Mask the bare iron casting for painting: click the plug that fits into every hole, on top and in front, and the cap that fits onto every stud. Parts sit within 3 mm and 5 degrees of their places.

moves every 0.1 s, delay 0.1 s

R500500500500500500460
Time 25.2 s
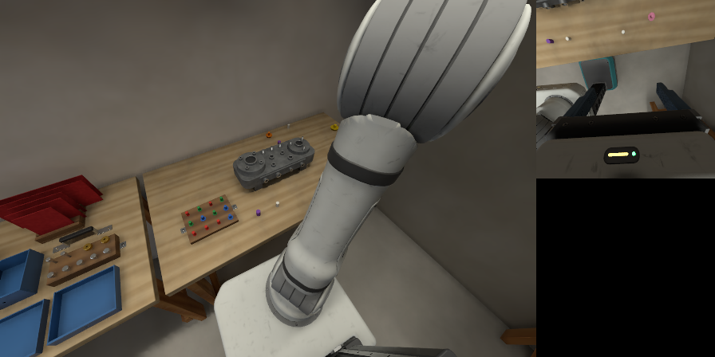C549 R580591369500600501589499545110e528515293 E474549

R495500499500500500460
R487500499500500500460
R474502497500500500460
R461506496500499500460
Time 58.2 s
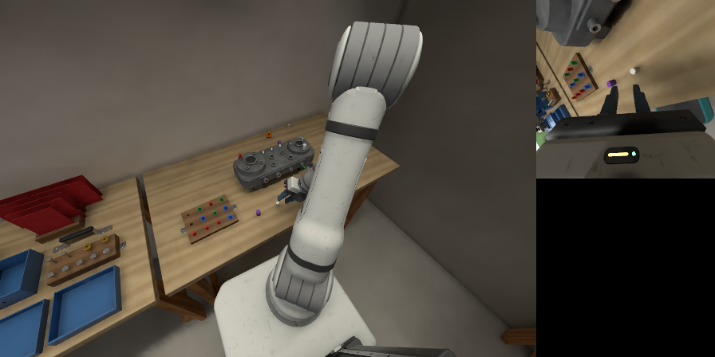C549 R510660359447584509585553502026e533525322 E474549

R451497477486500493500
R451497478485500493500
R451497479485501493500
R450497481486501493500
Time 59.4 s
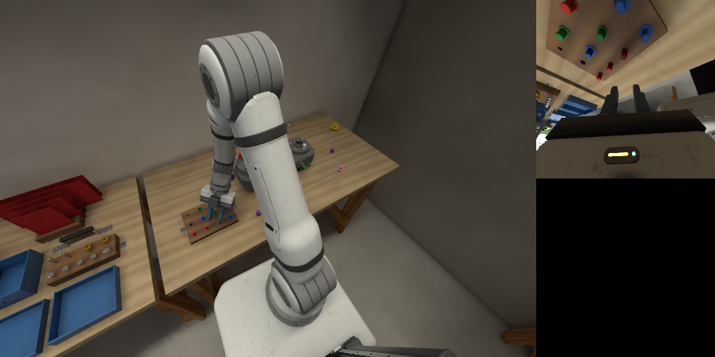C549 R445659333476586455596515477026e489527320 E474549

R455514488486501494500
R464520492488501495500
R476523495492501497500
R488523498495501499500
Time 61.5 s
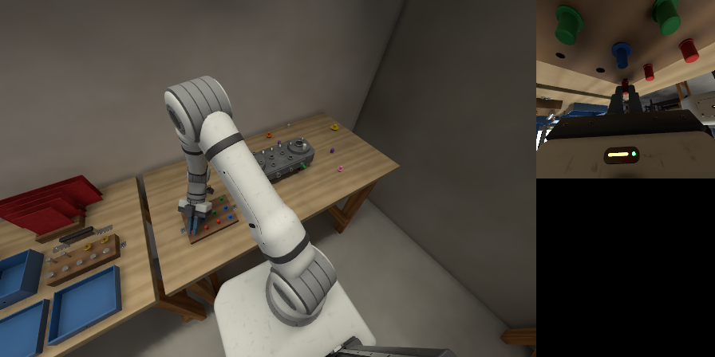C549 R425671328484577438597500475010e467546331 E474549

R510474504504501503500
R521478508507501505500
R533484514510502508500
R542491519513502510500
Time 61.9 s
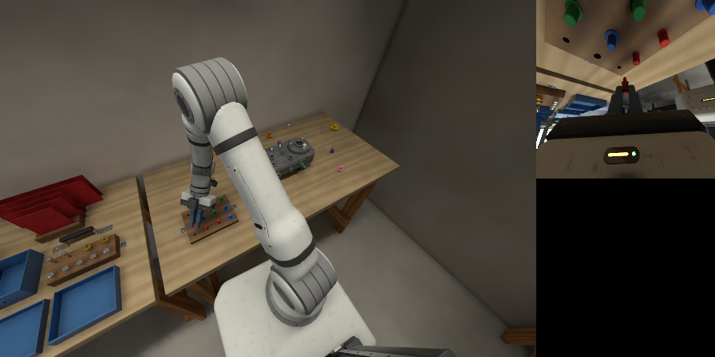C549 R431662331478580444596508474010e475537327 E474549

R547497521516503512500
R548500522516503512500
R548501522516502511500
R548502523516502511500
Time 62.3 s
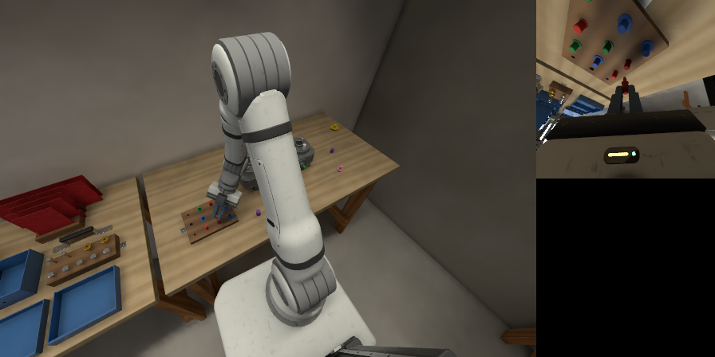C549 R451660340461585463591531474010e492528324 E474549

R548503523516503511500
R549503523516503512500
R548503523516503512500
R548503524516503512500
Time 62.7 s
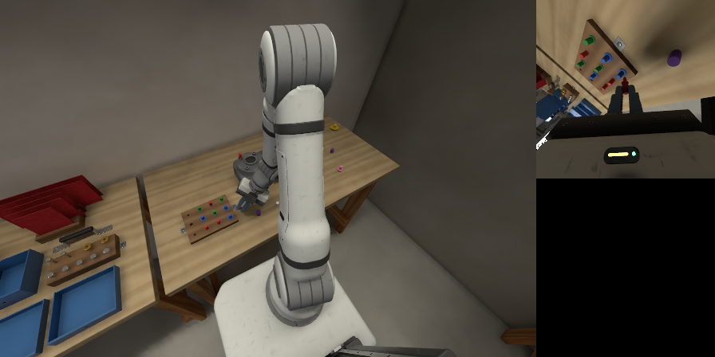C549 R472661350445582485583552480010e508526325 E474549

R548503525517503511500
R548503525516503511500
R548502525516502512500
R548503526516502512500
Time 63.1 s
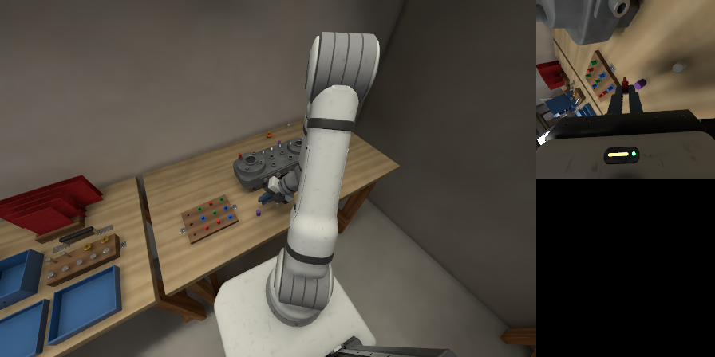C549 R493662361431573506572569491010e526529331 E474549

R548503526516503512500
R547502526516503512500
R547502527516503512500
R547502528516503512500
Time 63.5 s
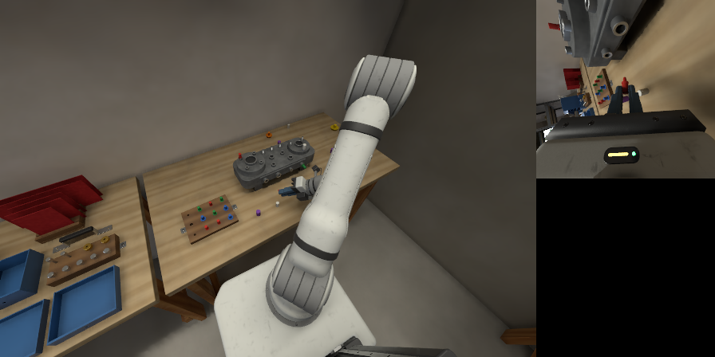C549 R514663372420555523558581507010e547539338 E474549

R542502529515503511500
R533502530513503510500
R521501527510502507500
R509500519506502504500
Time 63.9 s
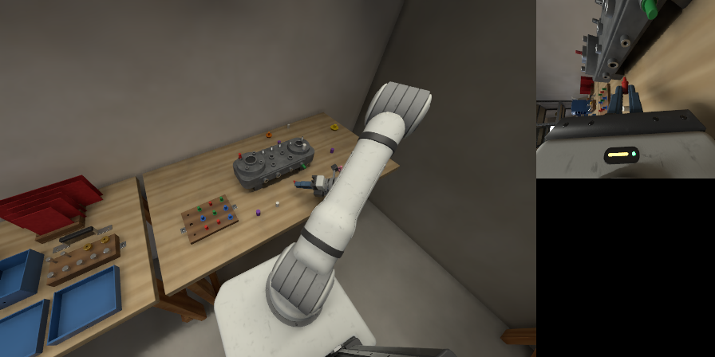C549 R530664384414536536545586522010e564552342 E474549

R502500511502501502500
hold
hold
hold
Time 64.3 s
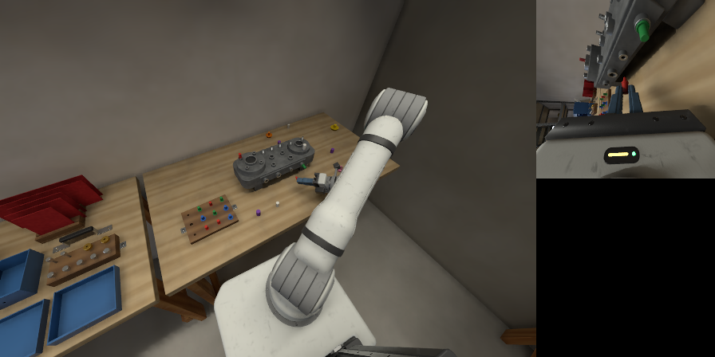C549 R531664388413532538543587525010e566556344 E474549

hold
R498498508
R496497516
R494498518
R493500515
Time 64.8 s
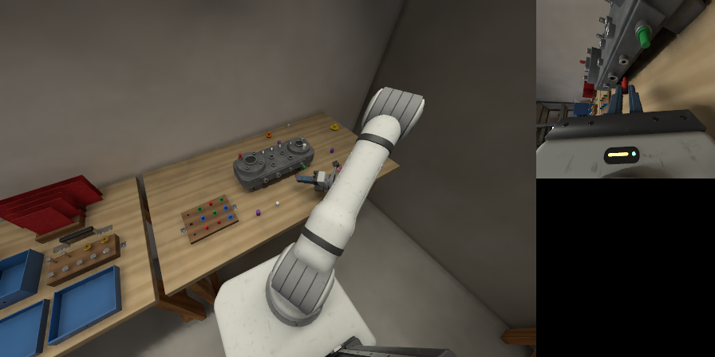C549 R530664392413533538543587525010e564556345 E474549

R493500512
R494500510
R495500509
R496500508
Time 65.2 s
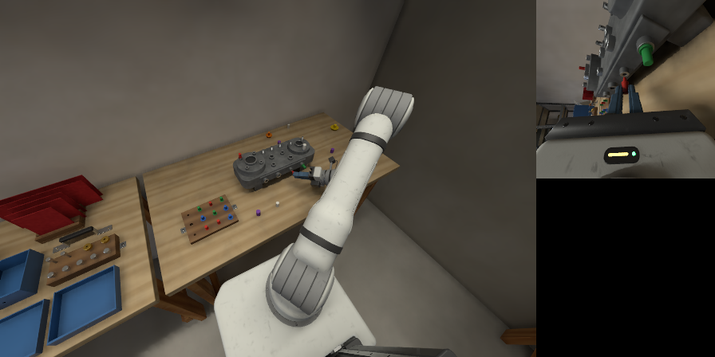C549 R527664397413532537543587525010e561557348 E474549

R495499509
R494499510
R494500510
R492500513501501500500
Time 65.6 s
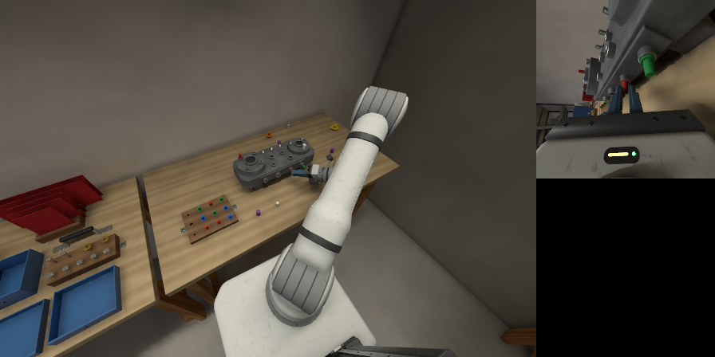C549 R525663401413533537543587525010e559557350 E474549

hold
R492500512
R496500506
R500500499
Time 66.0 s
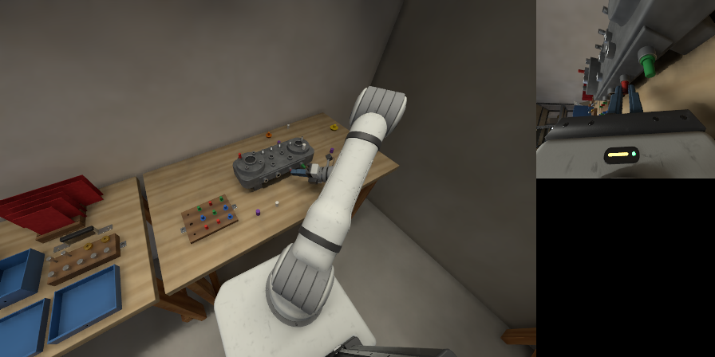C549 R525663401413533537543587525011e559558351 E474549

R500500498
R500500497
hold
hold
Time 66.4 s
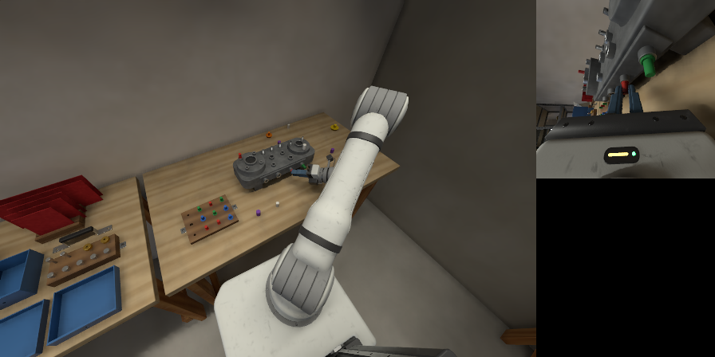C549 R526663400413532538543586525011e560557349 E474549

R500500498500500500515
hold
hold
R501500498
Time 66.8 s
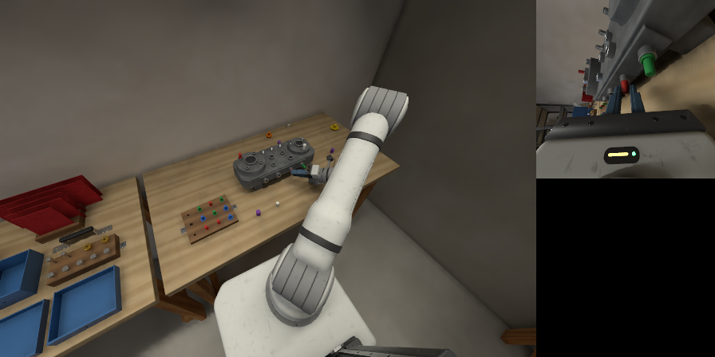C549 R526664400414532538543586525019e560557349 E474549

hold
hold
R501500498
R503500494
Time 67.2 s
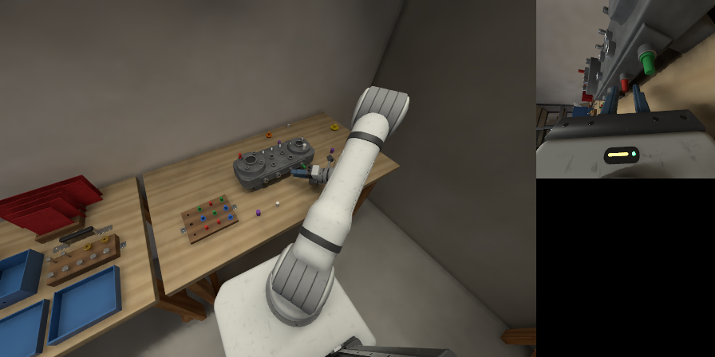C549 R526664400413532538543586525026e560557349 E474549

R505499487499499499500
R506498479498498497500
R503497474496496494500
R495496471494494490500
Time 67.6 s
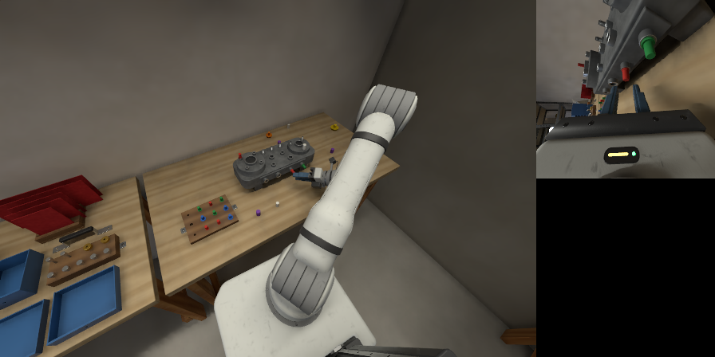C549 R528663393414536536546586524026e562555346 E474549

R485494472493492487500
R477492475492491486500
R472492479491491485500
R470492482491491485500
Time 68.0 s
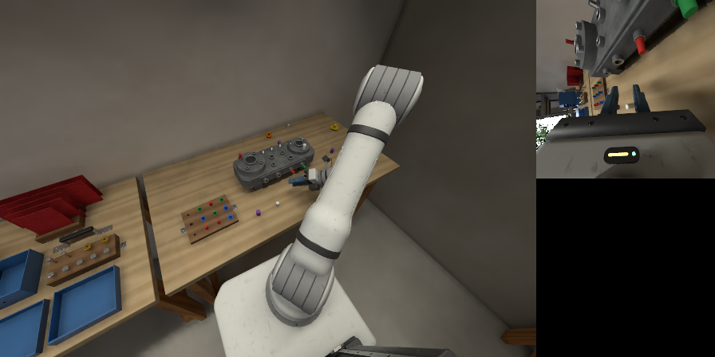C549 R521660382419555522559578521026e554544340 E474549

R469492484491491485500
R469492485491492486500
R469492486492492486500
R469492487492491486500
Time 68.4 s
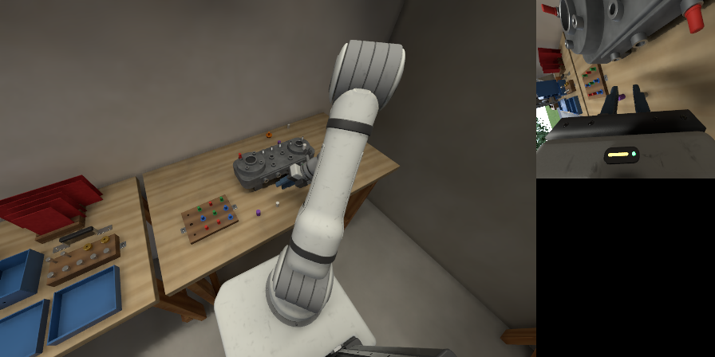C549 R508657375432573505572567520026e537532333 E474549

R469493488491491485500
R469493489491491485500
R468494489491491486500
R468494489492492486500
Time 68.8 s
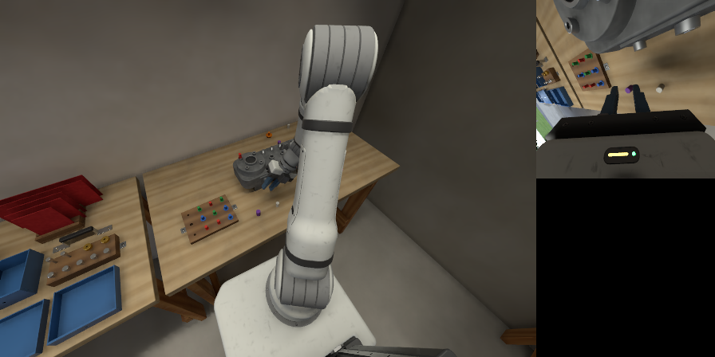C549 R494654370450585487582552523026e522526327 E474549

R469494490492492486500
R469495490491492486500
R468496491491492486500
R468497492491491486500
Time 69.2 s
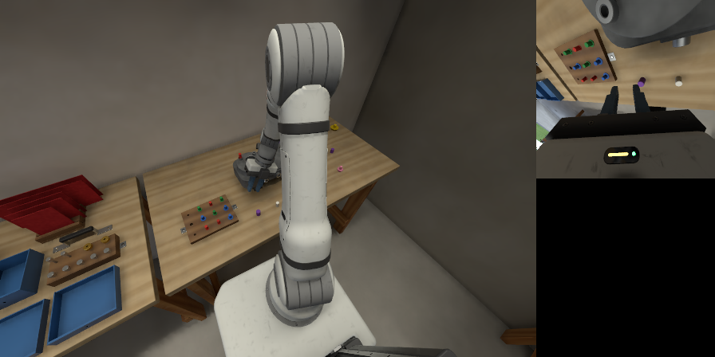C549 R480652365471591471589537528026e510525325 E474549

R468499492492491486500
R468501492492492485500
R468503492491492485500
R469506493491492486500
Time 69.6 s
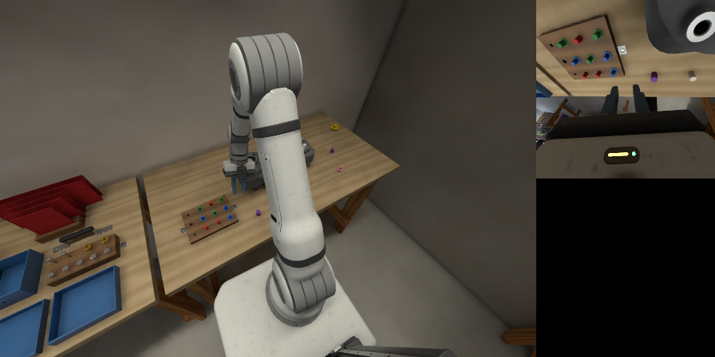C549 R466652361496591458591520536026e497529328 E474549

R472511494491492486500
R476517495492492486500
R482522496492492487500
R488525497493493489500
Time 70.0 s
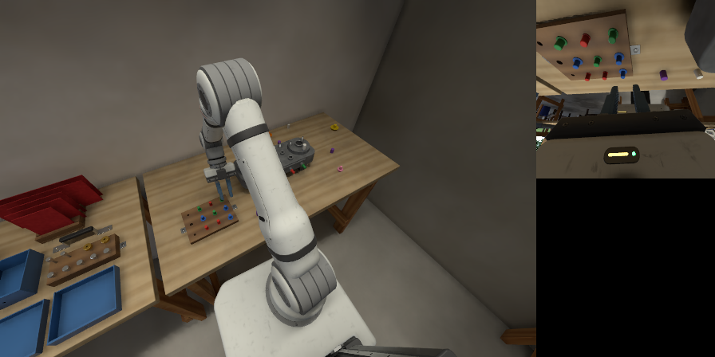C549 R455657359521583448589506545026e481540335 E474549

R494523498495495492500
R497517499497498496500
R500509499499499499500
R500504500
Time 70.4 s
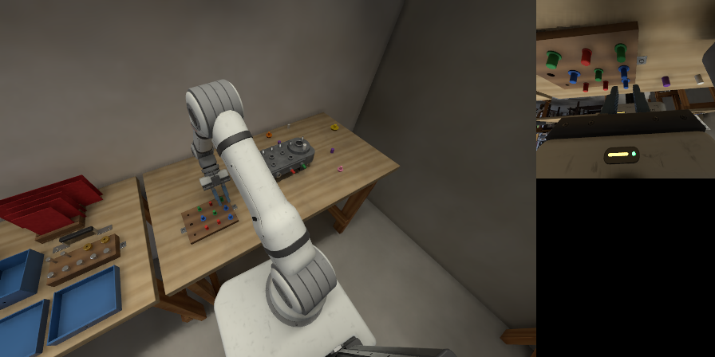C549 R453666358532577444586500550026e471551341 E474549

R500501500500500500500
hold
hold
R500503499
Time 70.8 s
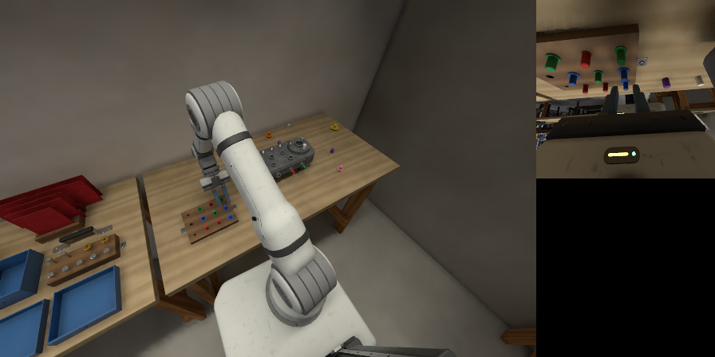C549 R453667358533576444586500550026e470552341 E474549

R500507499
R500512500
R500514500
R500513499
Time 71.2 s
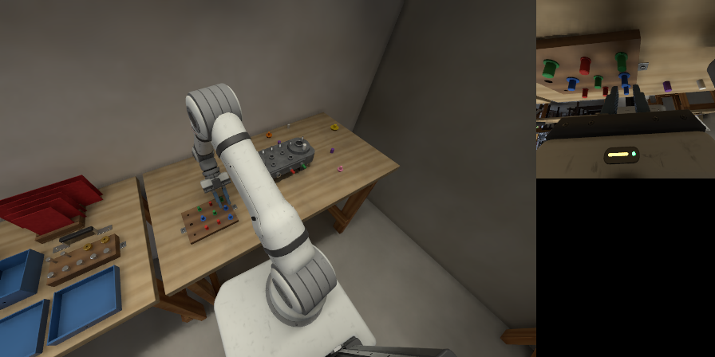C549 R453670358532576444586500550026e470554342 E474549

R499509499
R500504500
R500501500
hold
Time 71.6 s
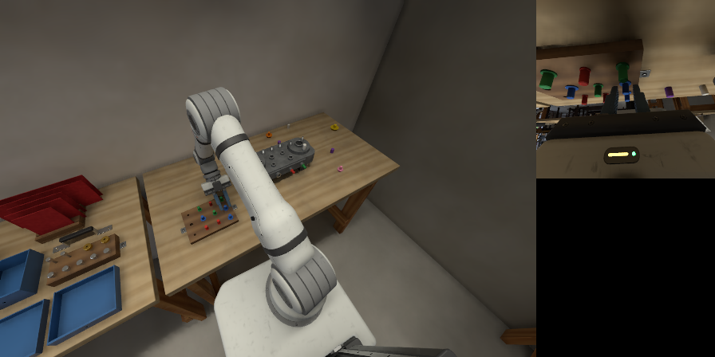C549 R452674358532577444586500550026e468556344 E474549

hold
R500500500500500500474
hold
hold
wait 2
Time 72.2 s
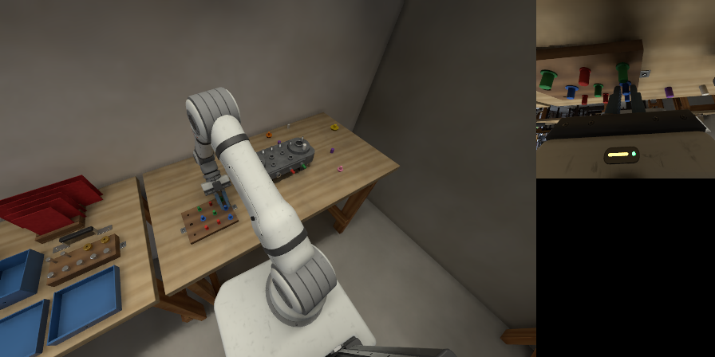C549 R452674358532577444586500550012e468556344 E474549

hold
R500498500
R500493500
R501486500501500501500
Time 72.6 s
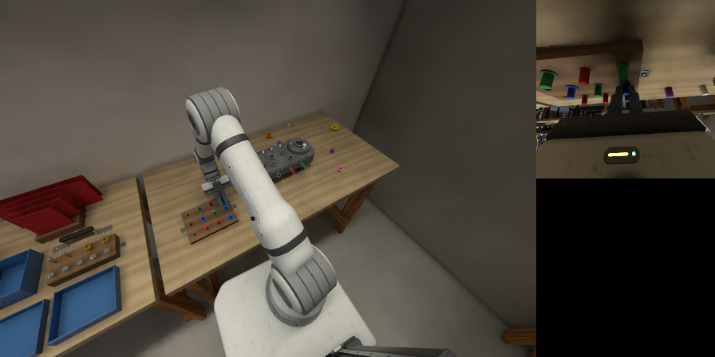C549 R452674358532577444586500550010e468556344 E474549

R502478499503501503500
R504474500506503507500
R508473500509505510500
R514475501510506512500
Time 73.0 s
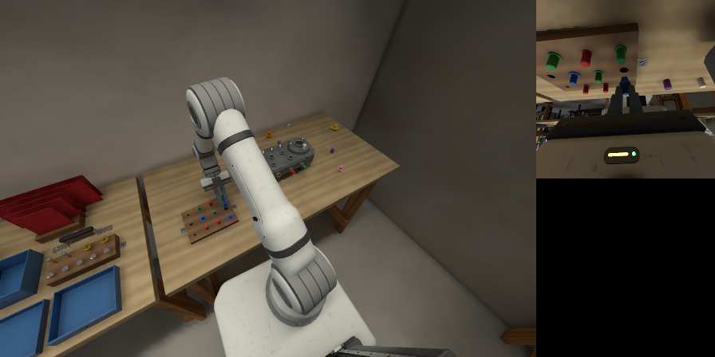C549 R453665358527581448587502549010e473548339 E474549

R519479501511506513500
R524485501511506513500
R527490501511506513500
R529494501511506513500
